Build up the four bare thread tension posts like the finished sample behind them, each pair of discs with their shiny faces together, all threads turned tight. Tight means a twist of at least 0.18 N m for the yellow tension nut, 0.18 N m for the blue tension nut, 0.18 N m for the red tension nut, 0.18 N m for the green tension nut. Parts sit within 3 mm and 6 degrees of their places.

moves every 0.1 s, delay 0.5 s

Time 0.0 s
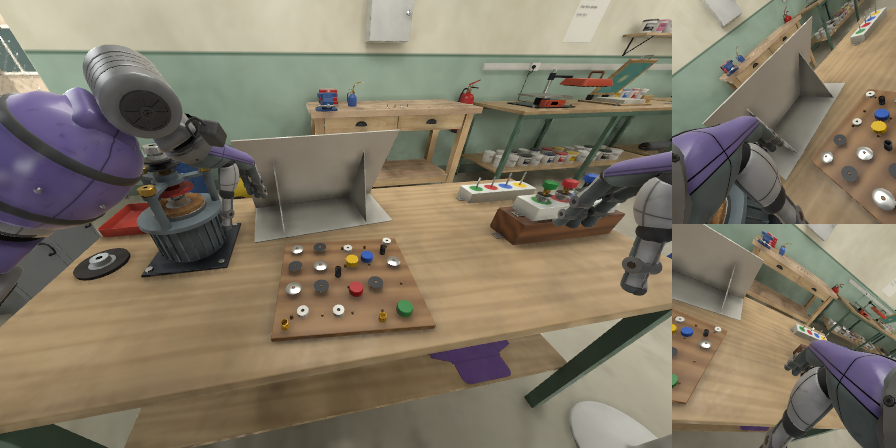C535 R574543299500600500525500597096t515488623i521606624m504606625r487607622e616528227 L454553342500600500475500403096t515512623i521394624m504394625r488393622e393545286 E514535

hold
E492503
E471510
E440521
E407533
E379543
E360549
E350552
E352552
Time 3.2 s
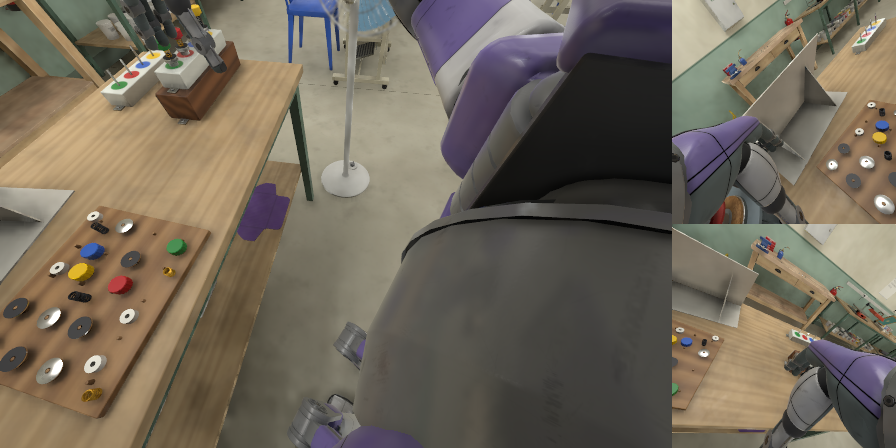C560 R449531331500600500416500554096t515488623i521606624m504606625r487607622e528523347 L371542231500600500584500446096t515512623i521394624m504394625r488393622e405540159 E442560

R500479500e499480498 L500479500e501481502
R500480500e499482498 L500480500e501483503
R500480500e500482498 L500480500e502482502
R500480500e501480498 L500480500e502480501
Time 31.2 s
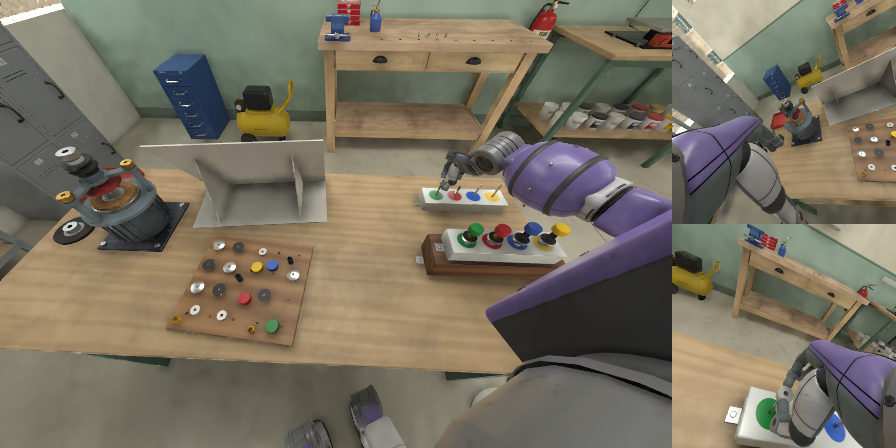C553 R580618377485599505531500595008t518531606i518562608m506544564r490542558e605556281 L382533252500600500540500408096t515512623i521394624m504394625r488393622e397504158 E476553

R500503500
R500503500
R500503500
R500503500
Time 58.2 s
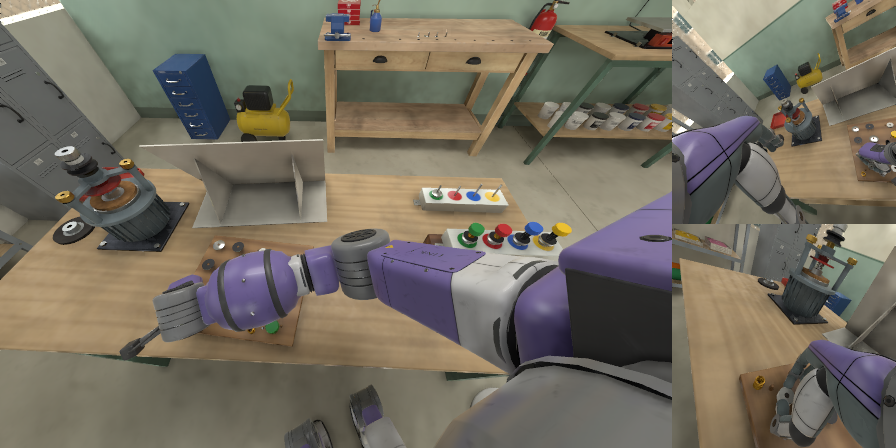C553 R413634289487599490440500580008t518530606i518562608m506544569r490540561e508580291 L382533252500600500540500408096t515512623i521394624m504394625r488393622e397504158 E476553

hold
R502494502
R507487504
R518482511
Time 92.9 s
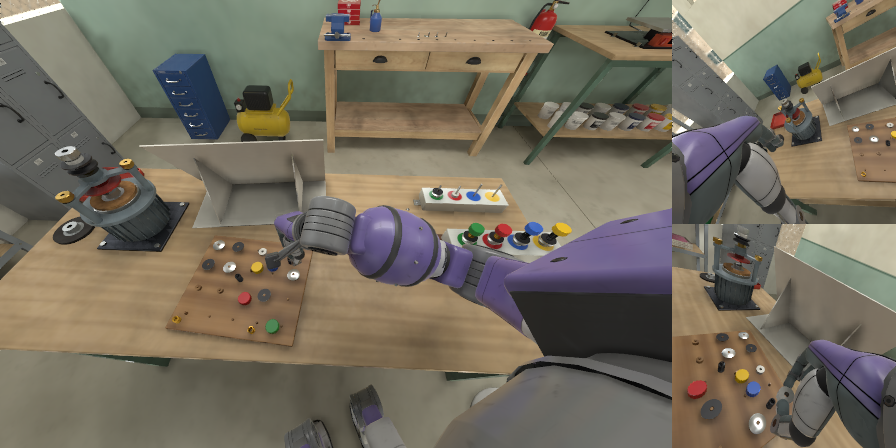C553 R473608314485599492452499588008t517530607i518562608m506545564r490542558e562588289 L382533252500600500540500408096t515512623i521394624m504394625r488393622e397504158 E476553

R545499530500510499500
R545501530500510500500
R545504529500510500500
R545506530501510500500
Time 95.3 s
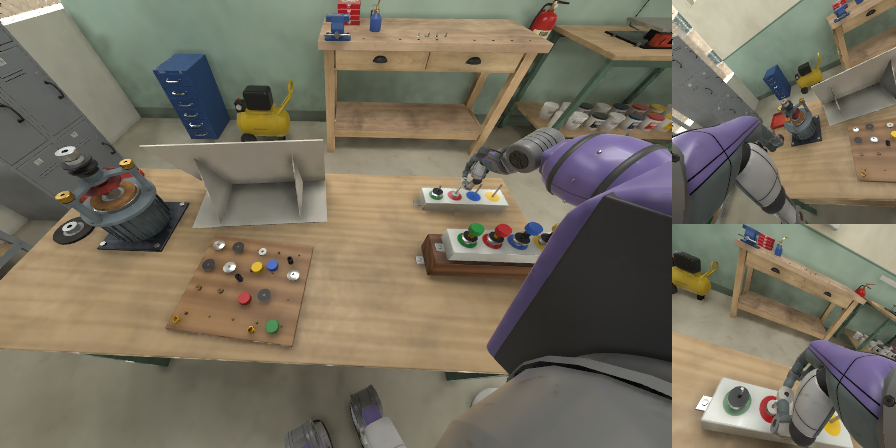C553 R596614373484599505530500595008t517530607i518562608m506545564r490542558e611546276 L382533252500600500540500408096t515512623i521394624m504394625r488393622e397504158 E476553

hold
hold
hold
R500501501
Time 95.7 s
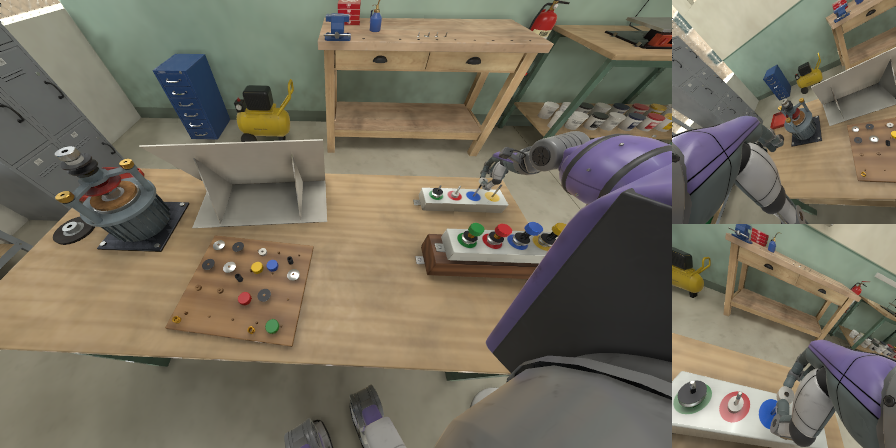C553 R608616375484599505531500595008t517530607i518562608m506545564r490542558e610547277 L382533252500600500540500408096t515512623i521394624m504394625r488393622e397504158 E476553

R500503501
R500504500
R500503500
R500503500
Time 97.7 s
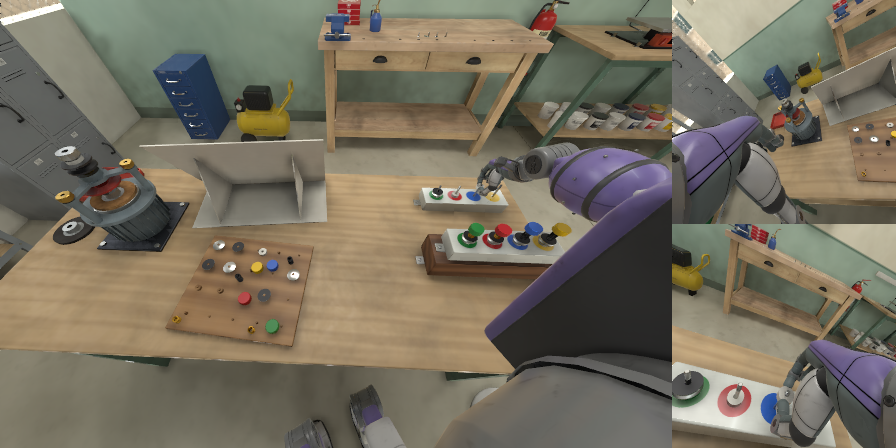C553 R609622375484599505531500595008t517530607i518562608m506545564r490542558e608552278 L382533252500600500540500408096t515512623i521394624m504394625r488393622e397504158 E476553

R500506500
R500506500
R500505499
R500506499
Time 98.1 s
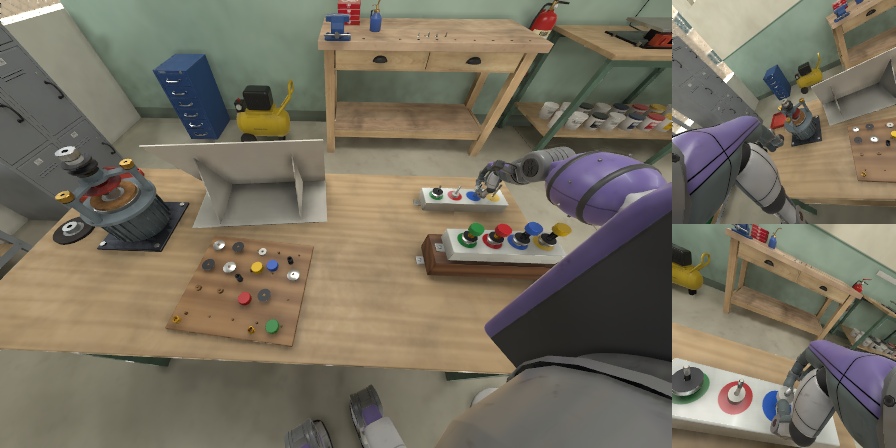C553 R609624375484599505531500595008t517530607i518562608m506545564r490542558e608554278 L382533252500600500540500408096t515512623i521394624m504394625r488393622e397504158 E476553

R500506500
R500506500
R500505500
R500506500
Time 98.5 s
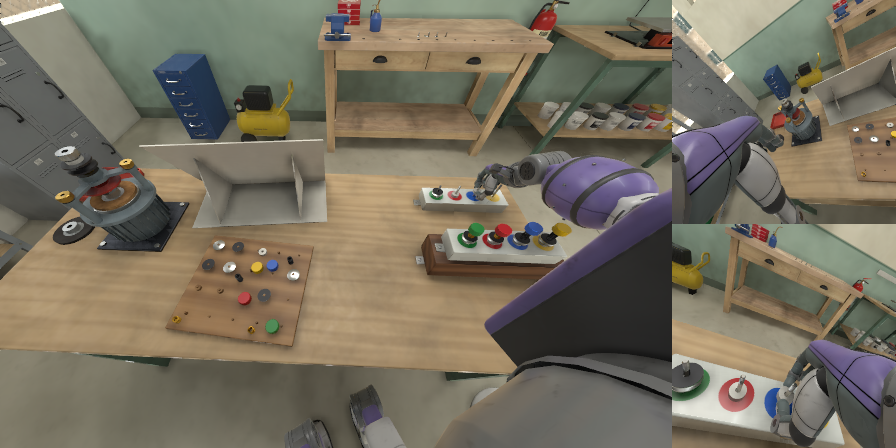C553 R609627375484599505531500595008t517530607i518562608m506545564r490542558e607556278 L382533252500600500540500408096t515512623i521394624m504394625r488393622e397504158 E476553

R500505500
R500503500
hold
R500501500
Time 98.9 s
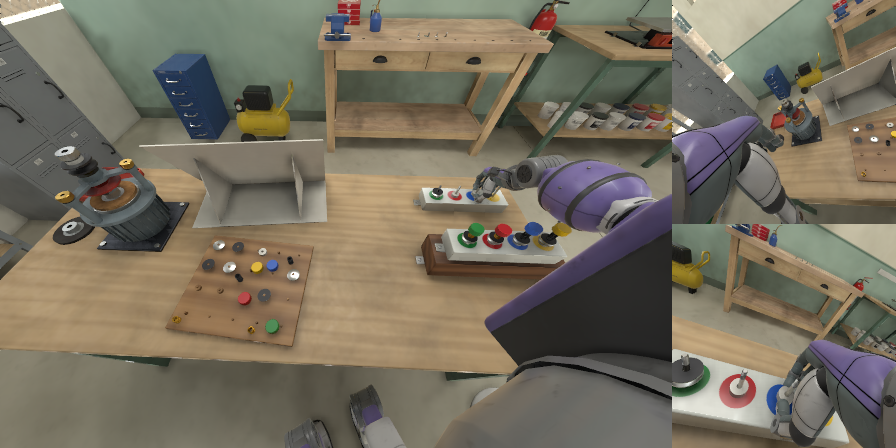C553 R609629375484599505531500595008t517531607i518562608m506545564r490542558e606557278 L382533252500600500540500408096t515512623i521394624m504394625r488393622e397504158 E476553

hold
hold
hold
Rt500501500i501497499
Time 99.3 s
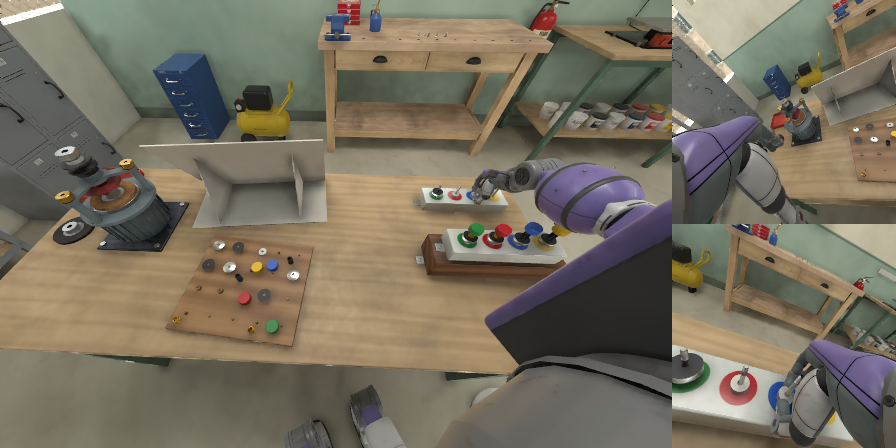C553 R609631375484599505531500595008t517531607i518562608m506545564r490542558e605559279 L382533252500600500540500408096t515512623i521394624m504394625r488393622e397504158 E476553

Rt500499500i500499500
Ri500501500
Rt500498500i500502500
Rt500498500i500502500
Rt500497500i500503499
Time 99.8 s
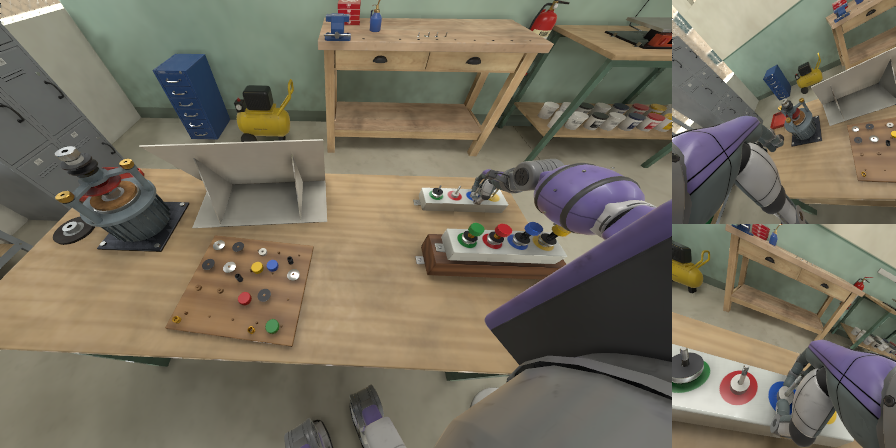C553 R609631375484599505531500595008t517531607i518562608m506545564r490542558e605559279 L382533252500600500540500408096t515512623i521394624m504394625r488393622e397504158 E476553

Rt500495500i499506500m500499504r500499503
Ri499505500m500499507r500499505
Ri499503500m500499507r500499505
Rm500500505r500499505
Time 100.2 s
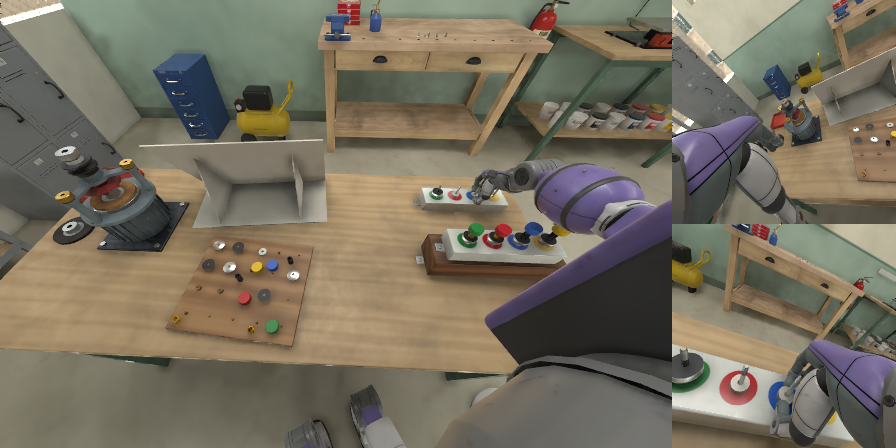C553 R609631375484599505531500595010t517529607i518564608m506545564r490542558e605559279 L382533252500600500540500408096t515512623i521394624m504394625r488393622e397504158 E476553

R500496500m500500503
R500490500t500501500m500500502
R500480500r500500501
R501470500
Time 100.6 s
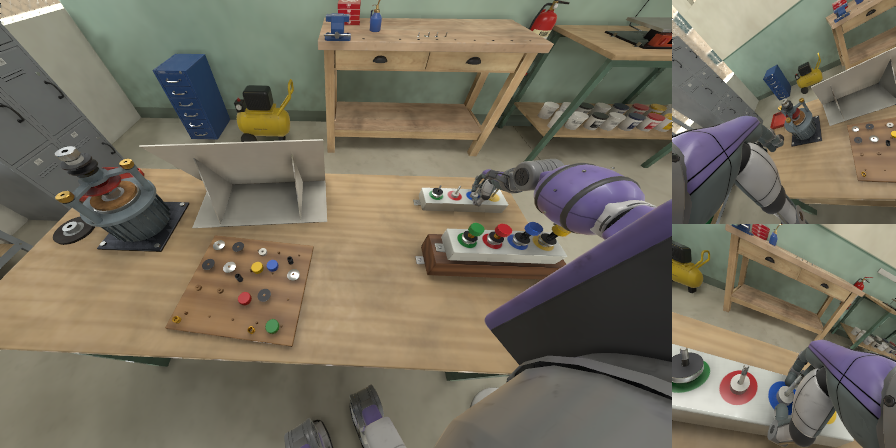C553 R609631375484599505531500595017t517524607i517569608m506544568r490541560e605559279 L382533252500600500540500408096t515512623i521394624m504394625r488393622e397504158 E476553

R497465500
R491471499
R482481498e507479499
R470490497
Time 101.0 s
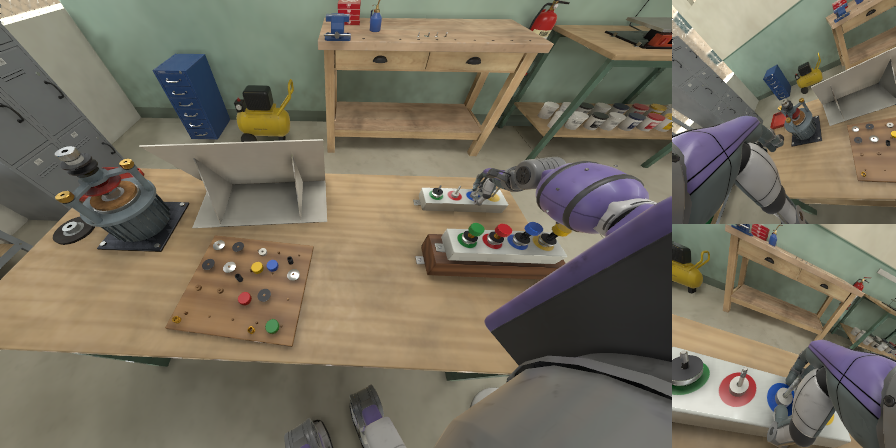C553 R609629375485599505531500595018t517524607i517570608m506543573r490540565e606558278 L382533252500600500540500408096t515512623i521394624m504394625r488393622e397504158 E476553

R459497495500501500500
R452499494500502501500
R449501492500503501500
R448500492500503500500
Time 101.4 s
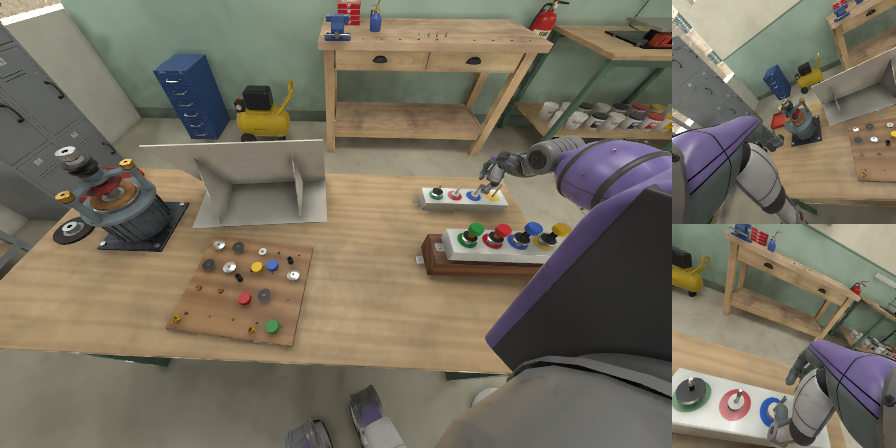C553 R607616375485599505531500595017t517524607i517570608m506543574r490540566e610548277 L382533252500600500540500408096t515512623i521394624m504394625r488393622e397504158 E476553

R447501491500504500500
R446501490500504500500
R447502489500504500500
R449502488500504501500
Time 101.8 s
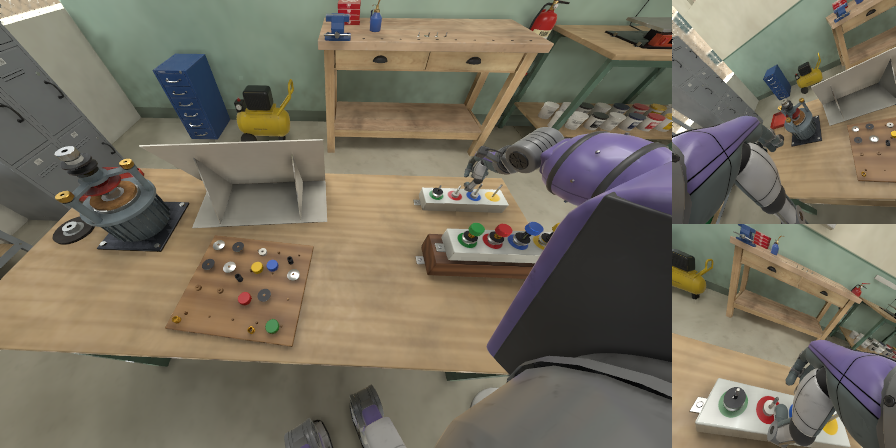C553 R591614373485599505533500595017t517524607i517570608m506543574r490540566e611546277 L382533252500600500540500408096t515512623i521394624m504394625r488393622e397504158 E476553

R449503487500504501500
R449503486500504500500
R449503485500505500500
R449504484499505500500e466525511
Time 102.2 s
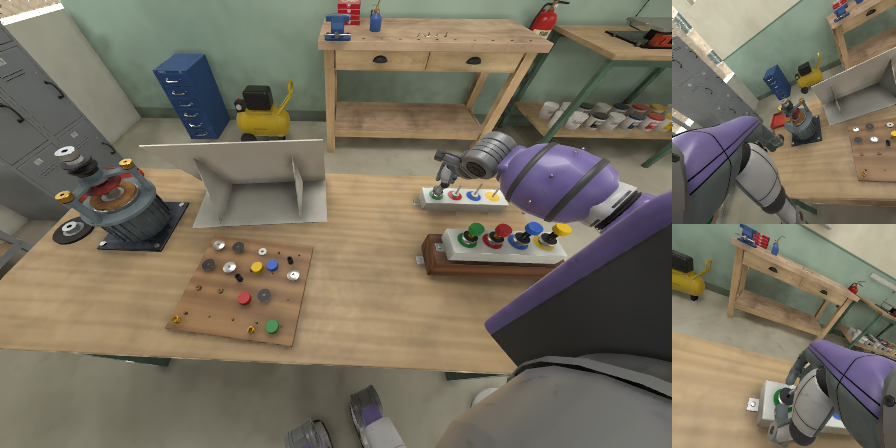C553 R568614369485599506538500592017t517524607i517570608m506543574r490540566e606557279 L382533252500600500540500408096t515512623i521394624m504394625r488393622e397504158 E476553

R449505483499504500500e464523511
R449505483500504500500e462522509
R449505481500504500500
R449505481500504500500
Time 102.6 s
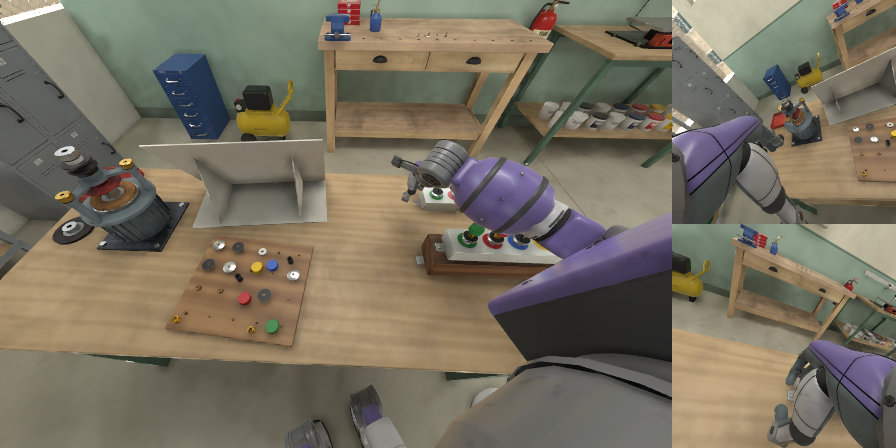C553 R546615364485599508544499590017t517524607i517570608m506543574r490540566e595571282 L382533252500600500540500408096t515512623i521394624m504394625r488393622e397504158 E476553

R450506481500504500500
R450505481500505500500
R450505481500505500500e454510503
R450505481500504500500e455507502
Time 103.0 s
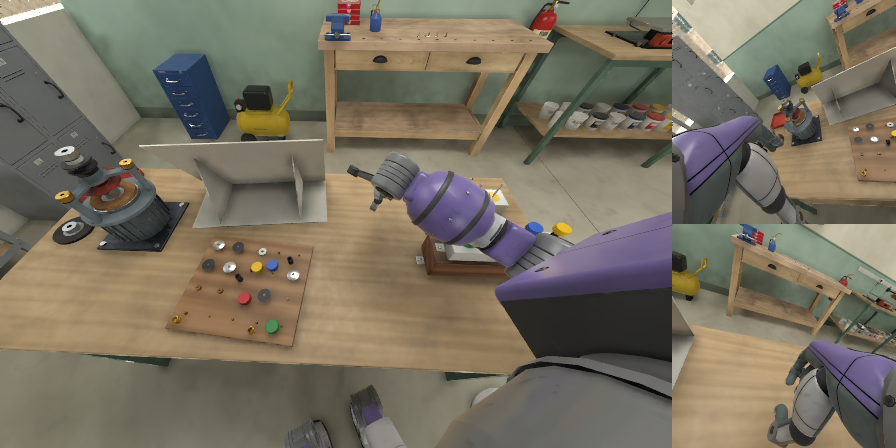C553 R524617357486599508550500587017t517524607i517570608m506543574r490540566e579581287 L382533252500600500540500408096t515512623i521394624m504394625r488393622e397504158 E476553

R450505481499504501500e454506499
R451505481499504501500e453504496
R450505481500504500500e452501494
R451505481500504500500e453498493
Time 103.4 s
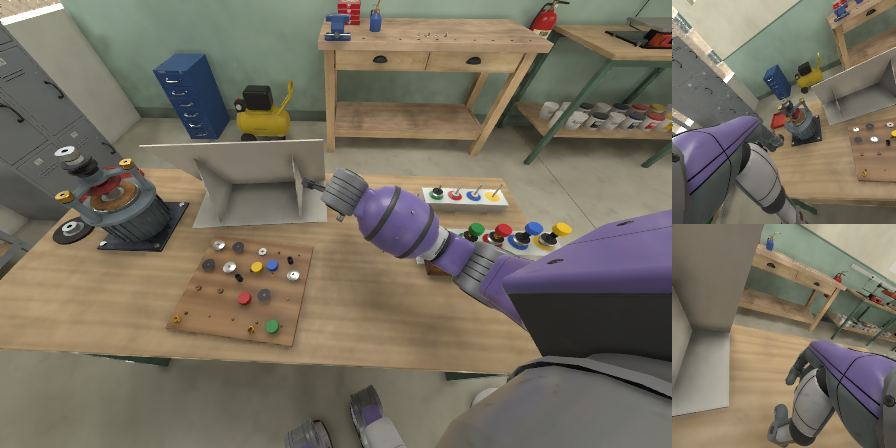C553 R503619349487599510556499583017t517524607i517570608m506543574r490540566e560589288 L382533252500600500540500408096t515512623i521394624m504394625r488393622e397504158 E476553

R449506480500503500500e452496492
R450506481500502500500e454492492
R453508482e461487497
R460511484e469485502
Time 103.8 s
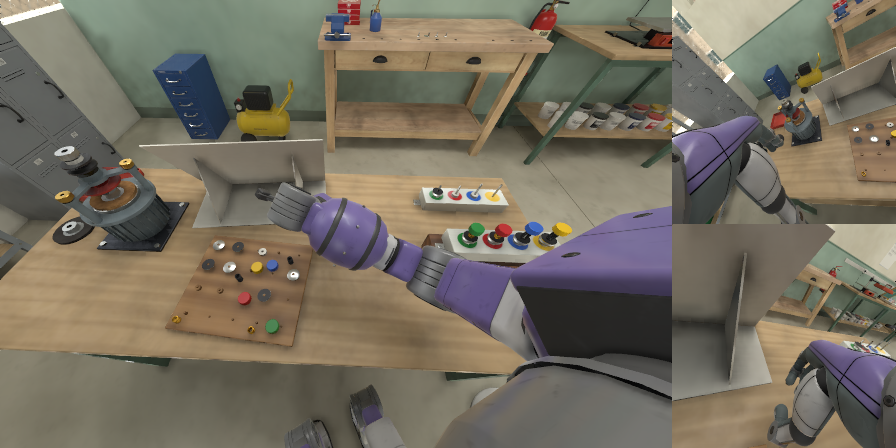C553 R481621341487599510561500579017t517524607i517570608m506543574r490540566e540592288 L382533252500600500540500408096t515512623i521394624m504394625r488393622e397504158 E476553

R471514489e478488502
R483514494500500501500e487492501
R494510498e496497501
R499505499
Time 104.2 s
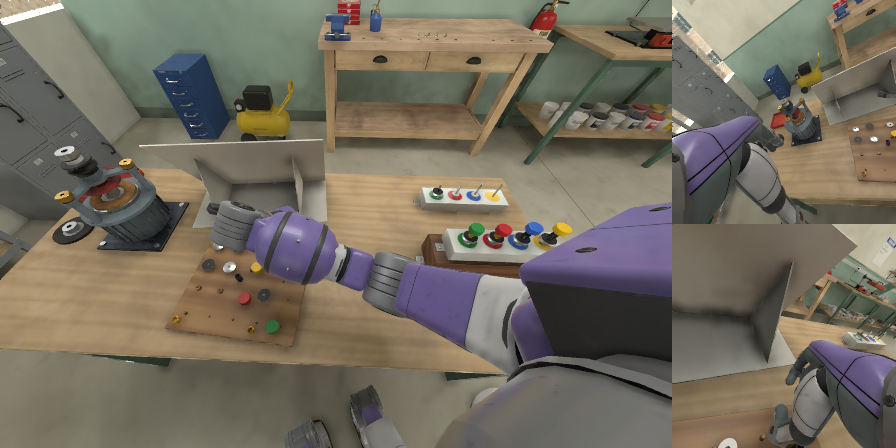C553 R459623333488599511565500576017t517524607i517570608m506543574r490540566e519590285 L382533252500600500540500408096t515512623i521394624m504394625r488393622e397504158 E476553

hold
hold
hold
R499504500
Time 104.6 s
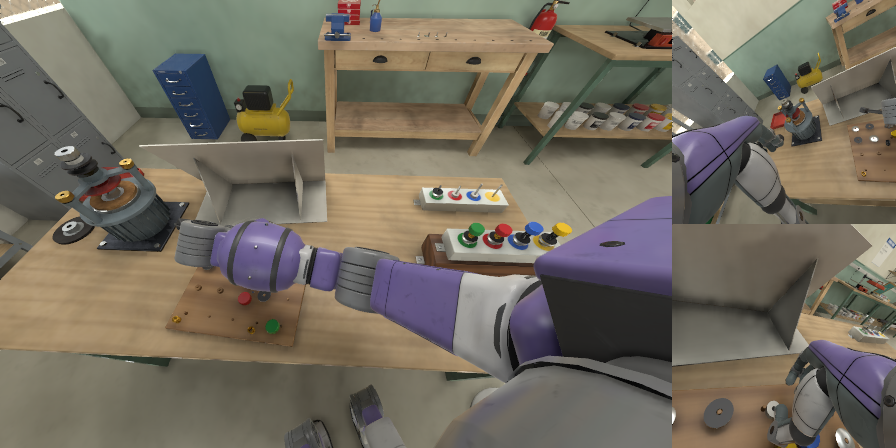C553 R446629329488599511565499576017t517524607i517570608m506543574r490540566e509584286 L382533252500600500540500408096t515512623i521394624m504394625r488393622e397504158 E476553

R499508500e499498502
R499513500e499496505
R500516500e499496505
R500515499e499497503
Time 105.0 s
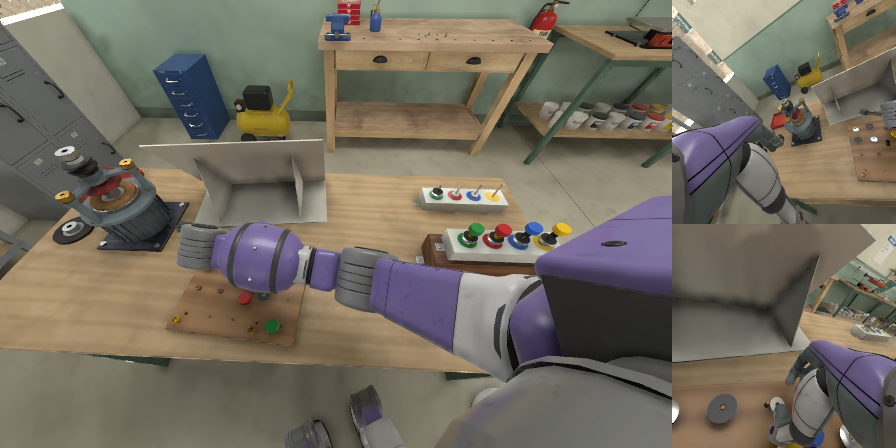C553 R446630328487599511565500576017t517524607i517570608m506543574r490540566e509584286 L382533252500600500540500408096t515512623i521394624m504394625r488393622e397504158 E476553

R500510500e499498502
R500505500e499499502
hold
R500500500
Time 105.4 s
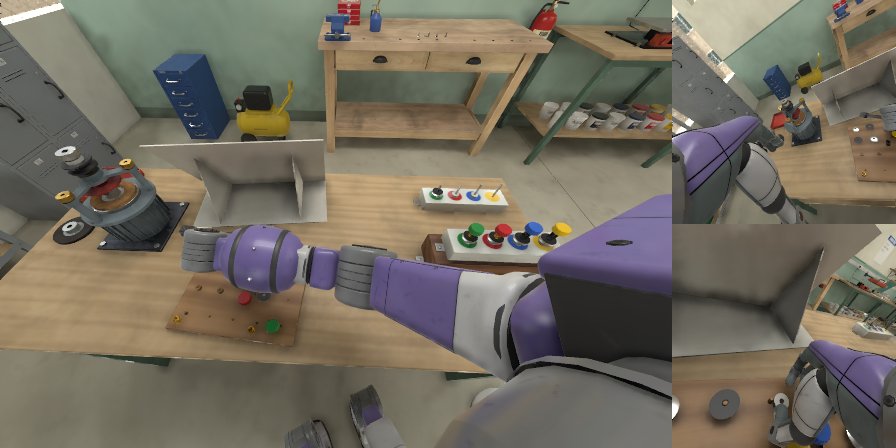C553 R446634328487599511565500576017t517524607i517570608m506543574r490540566e509584287 L382533252500600500540500408096t515512623i521394624m504394625r488393622e397504158 E476553

hold
Rt500502500i501497500
Rt500505500i501495500
Ri500495500
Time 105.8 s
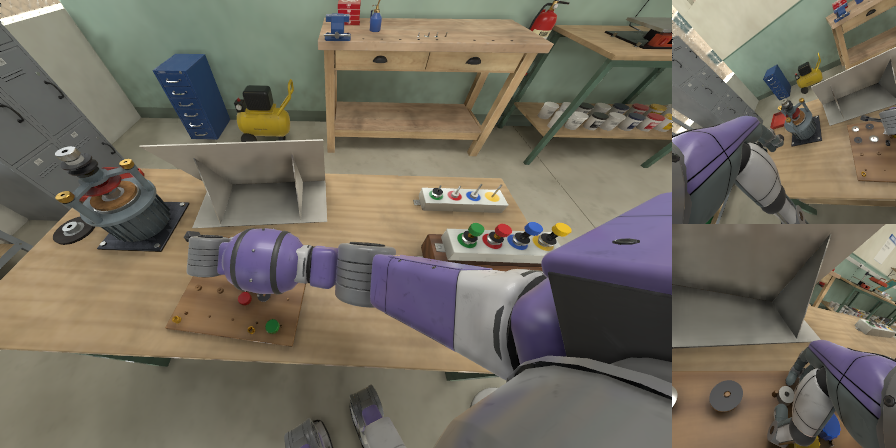C553 R446638328487599511565500576017t517524607i517570608m506543574r490540566e508583288 L382533252500600500540500408096t515512623i521394624m504394625r488393622e397504158 E476553

Ri500495500
Ri500495500
Rt500502500i501495500
Rt500499499i500499499
Rt500501498i500498498m500500499r500500499
Rt500502498i500497498m500500497r500500497
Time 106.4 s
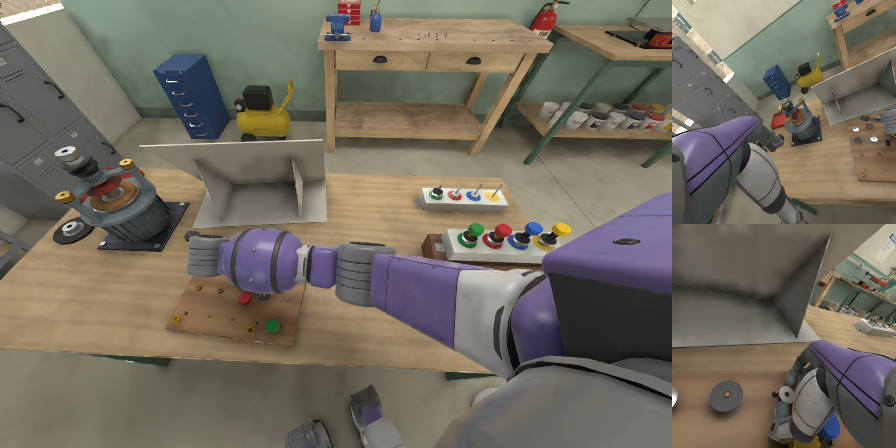C553 R446638328487599511565500576011t517528607i518565608m506543574r490540566e508583288 L382533252500600500540500408096t515512623i521394624m504394625r488393622e397504158 E476553

R500498500
R500495500t500503499i500496499m500500497r500500497e500497505
R500492500m500500497r500500497e501495508
R500490500m500500497e501494508
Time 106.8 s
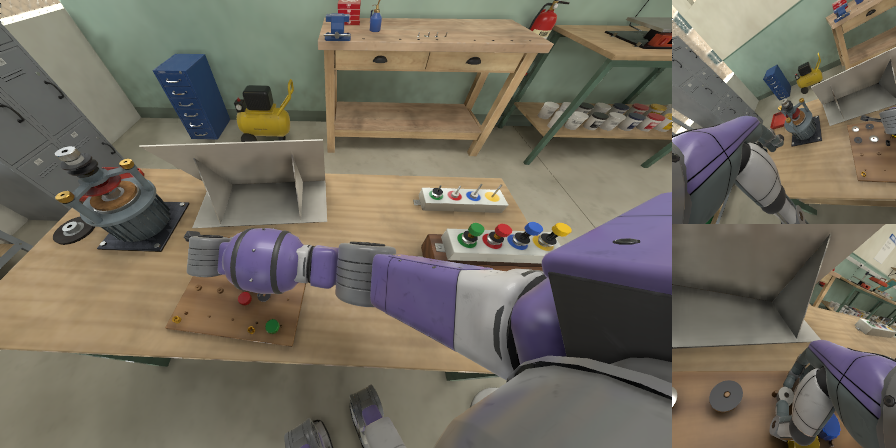C553 R446638328487599511565500576009t517529607i518562608m506543574r490540566e508583288 L382533252500600500540500408096t515512623i521394624m504394625r488393622e397504158 E476553

R500489501t500502499i501495498m500500497r500500497e501494508
R500488500e501494508
R500489500m500500497r500501498e501495507
R500490500e500494506
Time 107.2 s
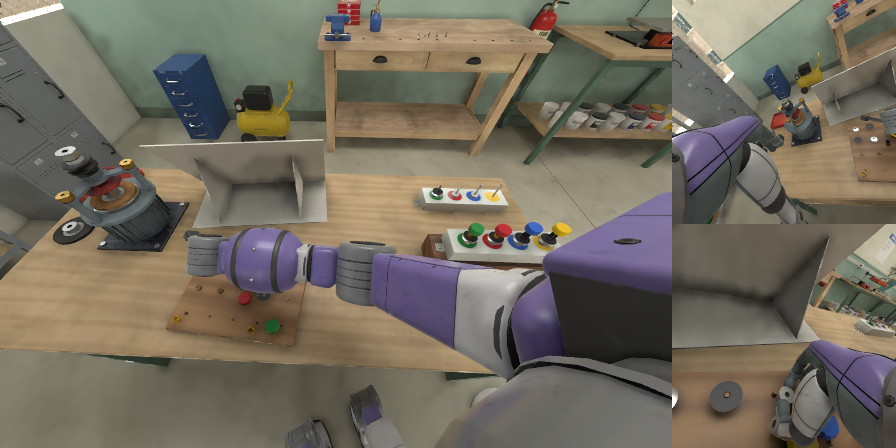C553 R445637328487599511565500576008t518530606i518562608m507543571r490540563e509582289 L382533252500600500540500408096t515512623i521394624m504394625r488393622e397504158 E476553

Re500496504
Rm500501499r500501499
hold
hold
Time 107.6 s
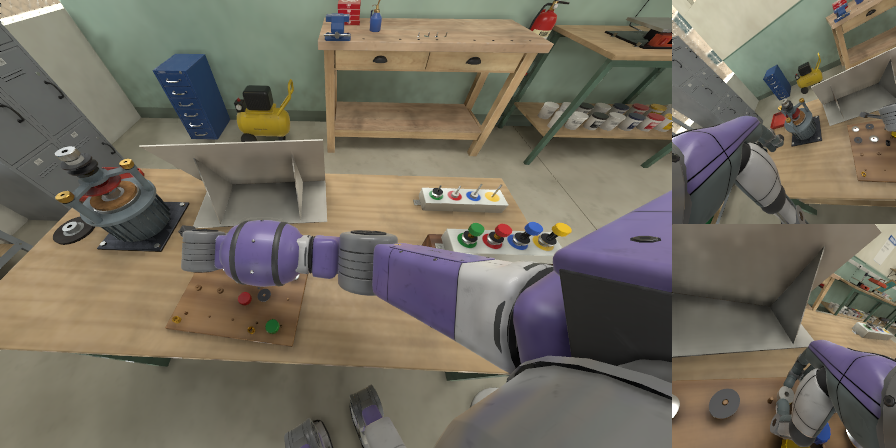C553 R446632328487599511565500576007t518531606i518562608m507543567r490540559e509580292 L382533252500600500540500408096t515512623i521394624m504394625r488393622e397504158 E476553

hold
R499500500e499507493
Re498512485
R500500500e498514481
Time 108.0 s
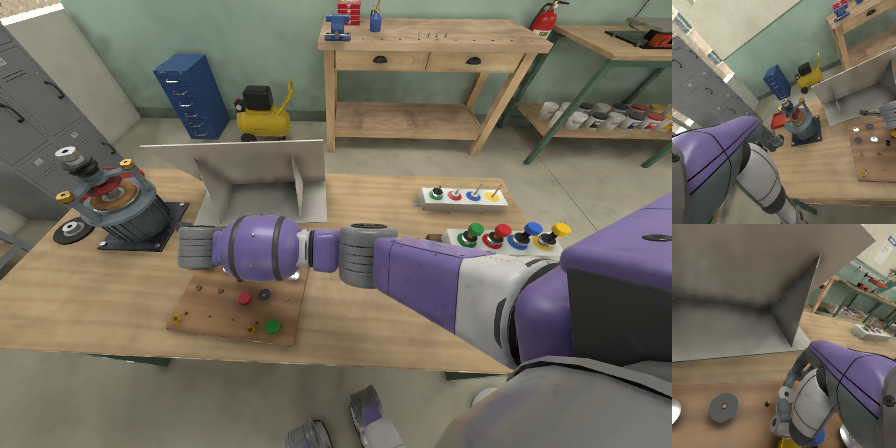C553 R446630328487599511565500576007t518531606i518562608m507544565r490542558e510578294 L382533252500600500540500408096t515512623i521394624m504394625r488393622e397504158 E476553

Re497513481
Re497510485
hold
hold
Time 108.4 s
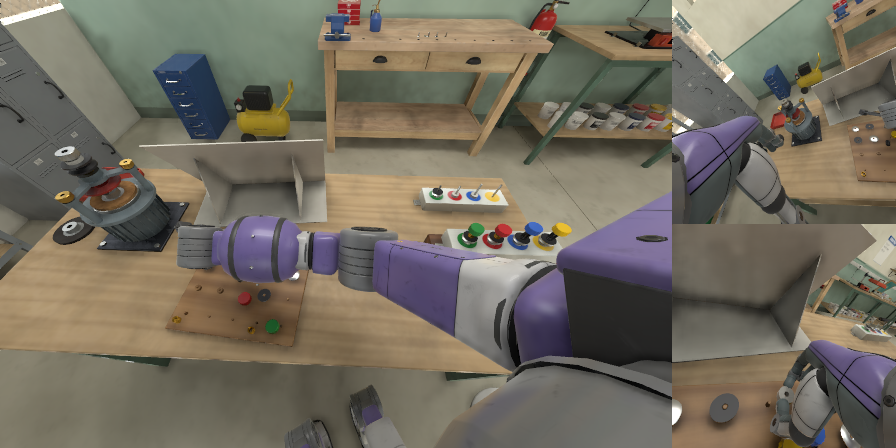C553 R445630328487599511565500576008t518531606i518562608m507544564r490542557e509579293 L382533252500600500540500408096t515512623i521394624m504394625r488393622e397504158 E476553

hold
R503495501e503498505
R507488502e508495513
R516480506e518493523
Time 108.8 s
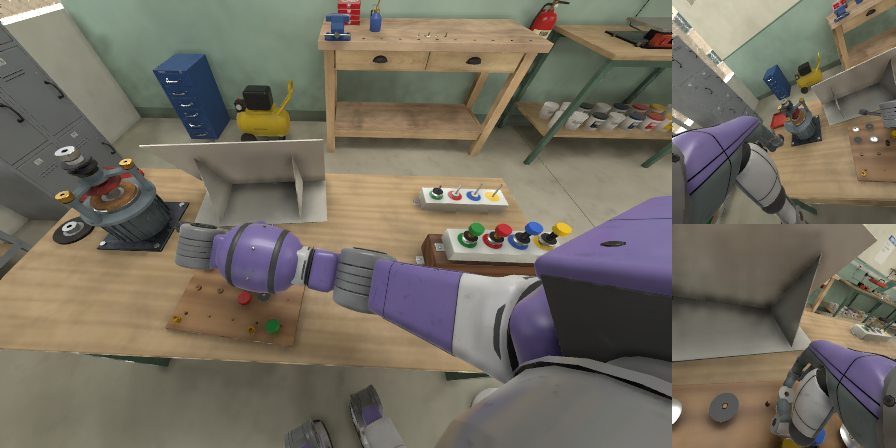C553 R445630328487599510565500576008t518531606i518562608m507544564r490542557e508584286 L382533252500600500540500408096t515512623i521394624m504394625r488393622e397504158 E476553

R527475510e527495525
R533473514500499500500e535486534
R537474515e541467549
R541475516499498499500e545460548
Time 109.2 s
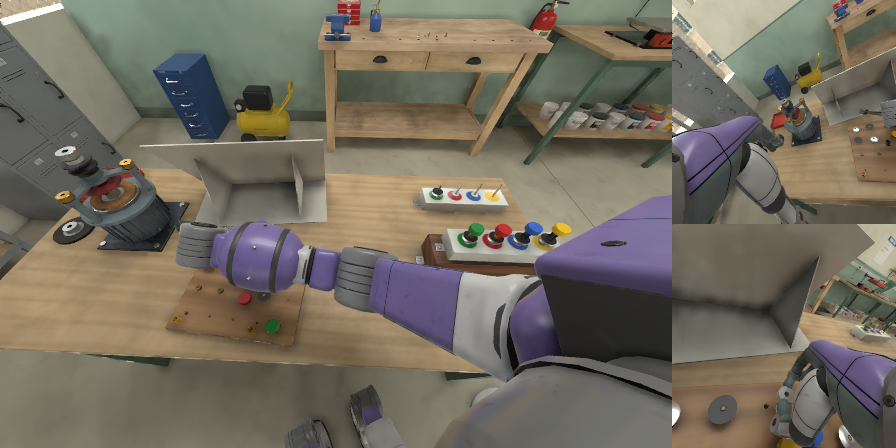C553 R446628329487599511565500576008t518531606i518562608m507544564r490542557e509584286 L382533252500600500540500408096t515512623i521394624m504394625r488393622e397504158 E476553

R544475517499497499500e546466534
R545474517499497500500e548471524
R547475517499496500500e549477515
R546479517499496499500e549482507
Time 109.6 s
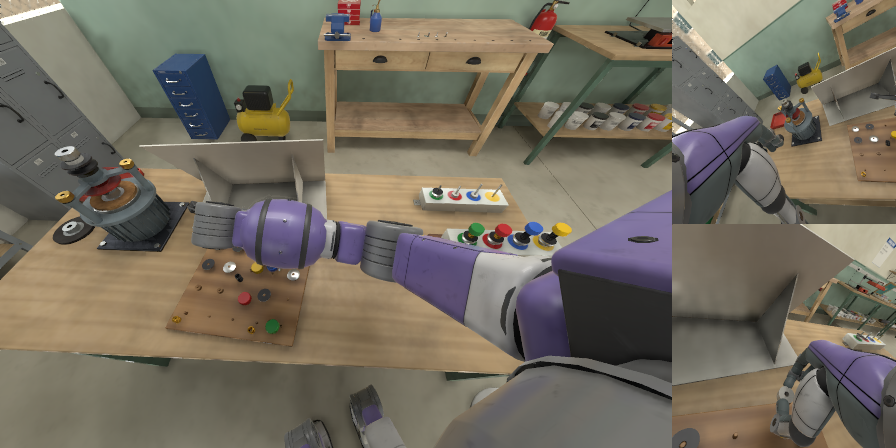C553 R458618333487598512564500577008t518531606i518562608m507544564r490542557e520581297 L382533252500600500540500408096t515512623i521394624m504394625r488393622e397504158 E476553

R547481519500496499500e550483503
R548485519500496500500e551483498
R549488519500496500500e551483494
R548492519500497500500e549482489
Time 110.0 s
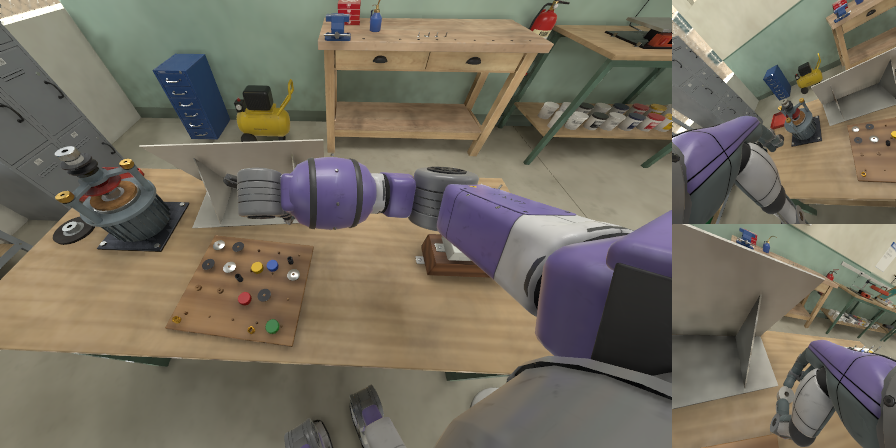C553 R476607340486598511561500579008t518531606i518562608m507544564r490542557e540566313 L382533252500600500540500408096t515512623i521394624m504394625r488393622e397504158 E476553

R549497518499497499500e546482486
R550501519500496500500
R549506519500496500500
R550510519500496500500
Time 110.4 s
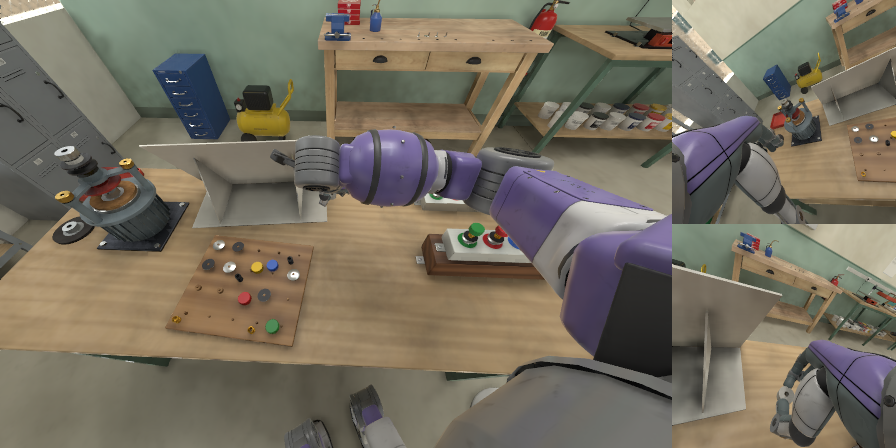C553 R497599347486599510556500583008t518531606i518562608m507544564r490542557e562558314 L382533252500600500540500408096t515512623i521394624m504394625r488393622e397504158 E476553

R549514519500496500500
R548516517500496500500
R548516516500496500500
R548515514500496500500
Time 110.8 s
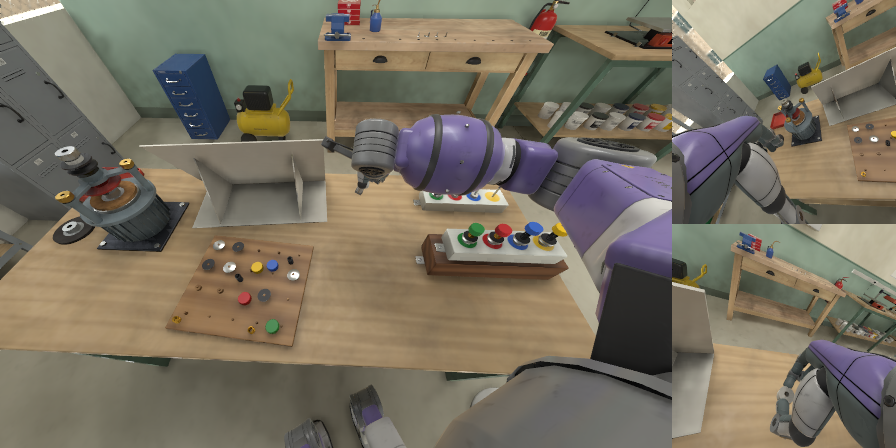C553 R518599355486599509551500586008t518531606i518562608m507544564r490542557e582551308 L382533252500600500540500408096t515512623i521394624m504394625r488393622e397504158 E476553

R550514514501496500500
R551511512501497500500
R552510511500497500500
R551508510500496500500
